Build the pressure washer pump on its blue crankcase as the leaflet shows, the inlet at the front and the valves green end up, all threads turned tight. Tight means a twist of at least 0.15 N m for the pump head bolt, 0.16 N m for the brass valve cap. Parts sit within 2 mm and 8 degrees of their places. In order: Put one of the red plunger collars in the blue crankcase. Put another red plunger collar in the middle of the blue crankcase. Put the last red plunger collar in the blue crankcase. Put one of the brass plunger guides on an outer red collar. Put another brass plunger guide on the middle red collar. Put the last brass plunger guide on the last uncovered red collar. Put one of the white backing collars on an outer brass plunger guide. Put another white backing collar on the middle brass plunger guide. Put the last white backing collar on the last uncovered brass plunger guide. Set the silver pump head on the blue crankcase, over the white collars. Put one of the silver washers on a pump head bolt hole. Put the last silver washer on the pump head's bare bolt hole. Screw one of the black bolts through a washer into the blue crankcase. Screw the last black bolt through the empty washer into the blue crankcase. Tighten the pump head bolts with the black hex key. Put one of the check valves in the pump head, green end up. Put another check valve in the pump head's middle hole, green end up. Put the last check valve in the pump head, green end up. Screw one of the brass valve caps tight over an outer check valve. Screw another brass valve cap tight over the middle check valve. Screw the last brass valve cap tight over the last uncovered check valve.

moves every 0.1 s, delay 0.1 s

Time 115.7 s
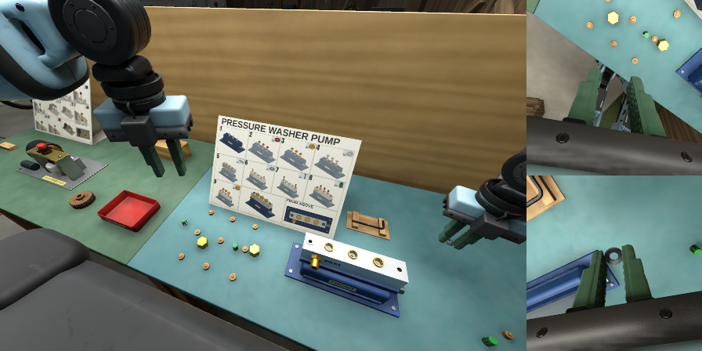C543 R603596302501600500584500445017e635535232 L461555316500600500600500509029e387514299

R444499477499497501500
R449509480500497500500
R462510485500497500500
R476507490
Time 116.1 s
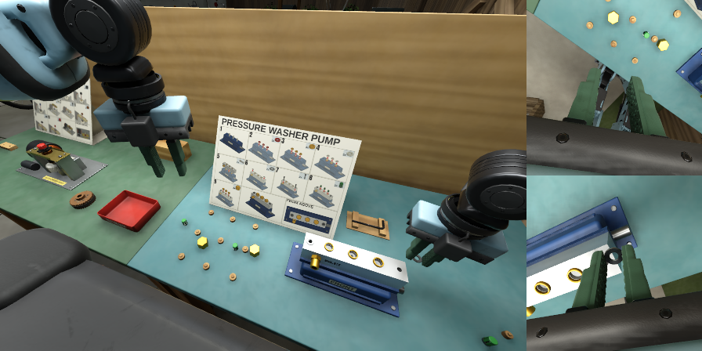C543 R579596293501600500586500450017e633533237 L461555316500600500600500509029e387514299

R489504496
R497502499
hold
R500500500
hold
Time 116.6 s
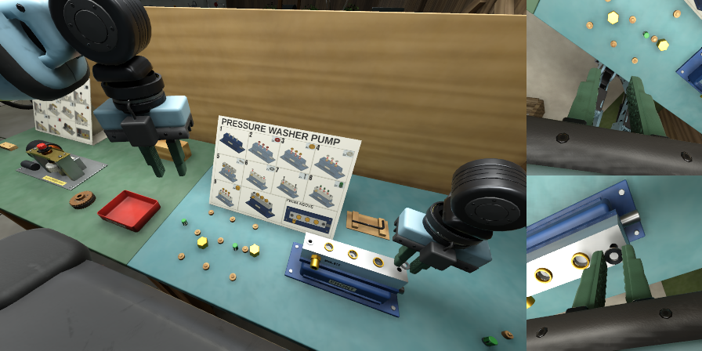C543 R575597291500600500587500450017e632534239 L461555316500600500600500509029e387514299

R500505500
R499510499
R499511499e500501501
R500509500
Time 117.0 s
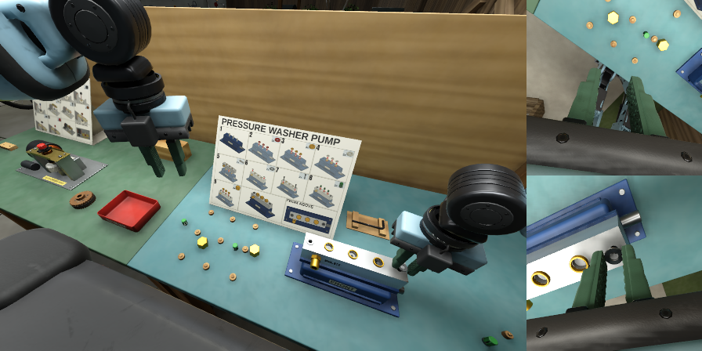C543 R575600291500600500587500450017e632535240 L461555316500600500600500509029e387514299

R500506501
R500505500500500500511
hold
hold
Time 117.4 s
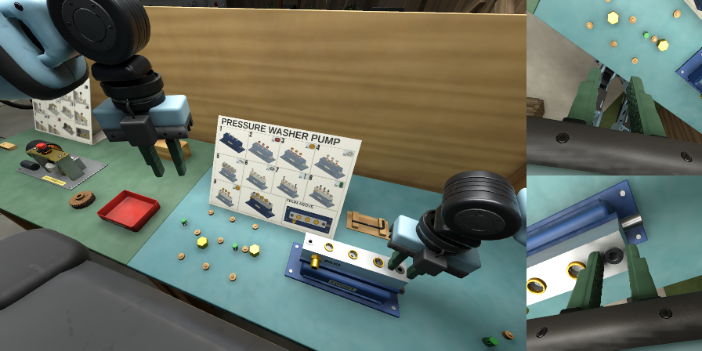C543 R575603291500600500587500450028e632536240 L461554316500600501600500509029e387514299

hold
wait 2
R501494500500499500500
R505488498500498500500
R516487494500492500500
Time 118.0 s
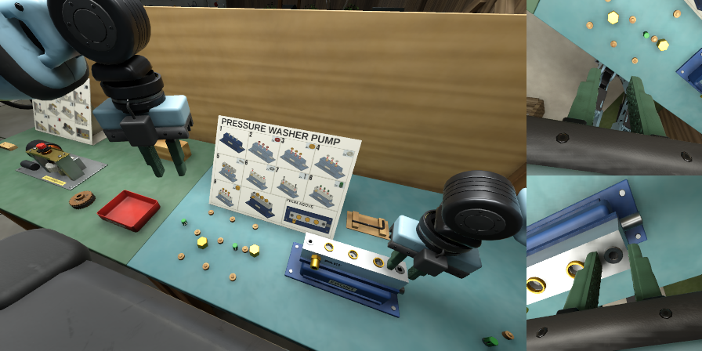C543 R575602290500600500587500451028e632535240 L461555316500600500600500509029e387514299

R528491490500484500500
R539497486500475500500
R546503483500467500500
R548506482500462500500e514503456
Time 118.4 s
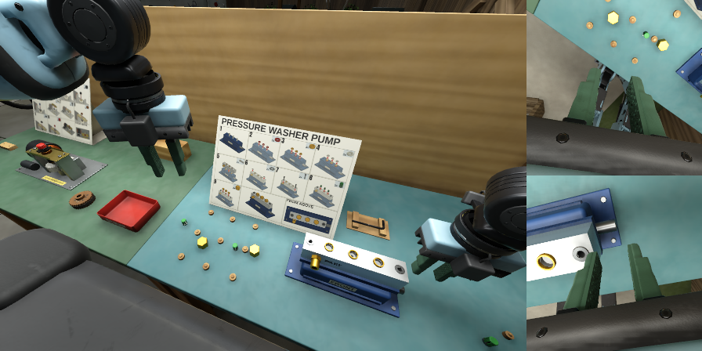C543 R586598286500600500596500472028e637535229 L461554316500600500600500509029e387514299

R547506482500461499500
R546505483500461499500
R546506483500461500500
R546506483500461500500
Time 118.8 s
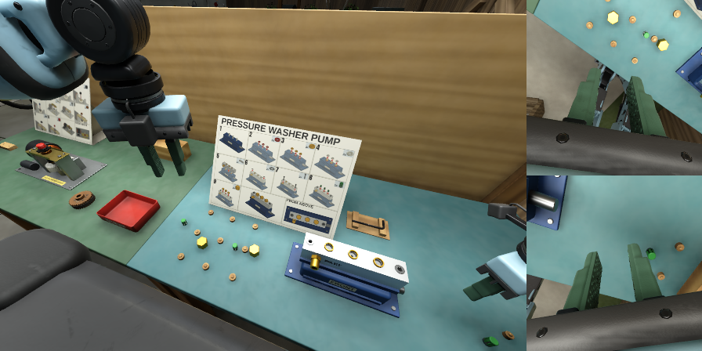C543 R607600278500600500595500530028e642537210 L461554316500600500600500509029e387514299

R546506483500461499500
R546506483500461499500
R546506483500461499500
R546507483500461499500
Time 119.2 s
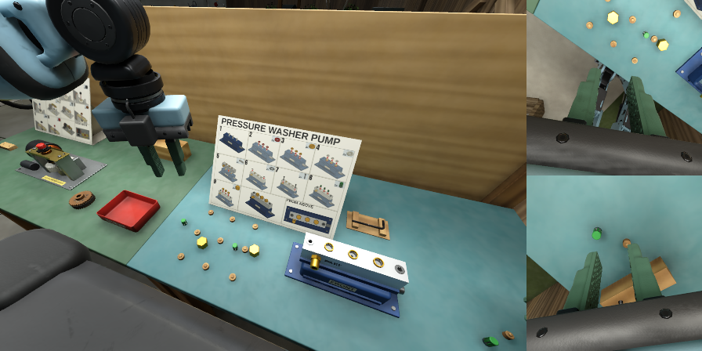C543 R628603271499600500562500578028e643540195 L461554316500600500600500509029e387514299

R545507484500461499500
R541509485500464499500
R535512487500468500500
R524513491500475500500
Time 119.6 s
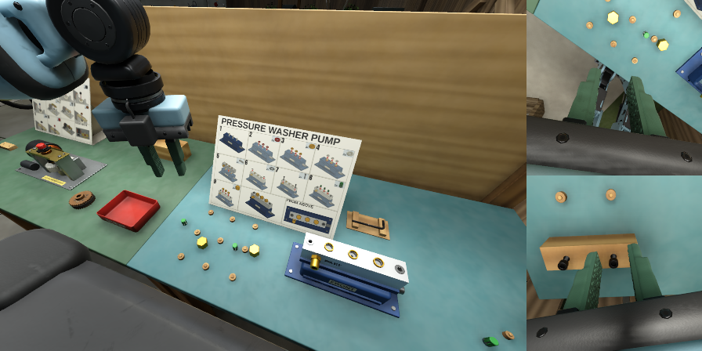C543 R645606264500600500516500599028e642541187 L461554316500600500600500509029e387514299

R512512496500484499500
R504508499501492499500
hold
R500501500500499500500
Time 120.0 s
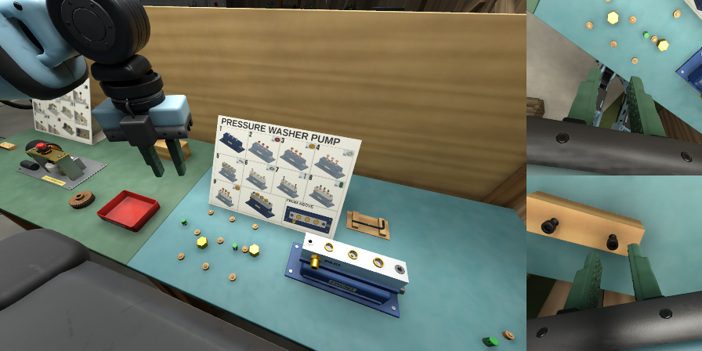C543 R654611261500600500484500599028e642542186 L461554316500600500600500509029e387514299

hold
hold
R499505500
R497510499
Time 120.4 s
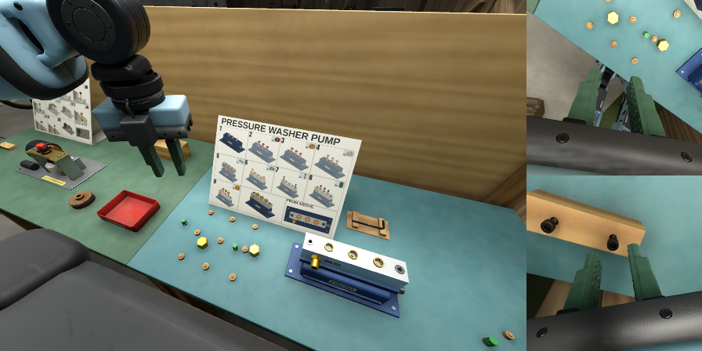C543 R654612261500600500482500598028e642542186 L461554316500600500600500509029e387514299

R498512499e501498503
R499511500
R500508501
R500507500
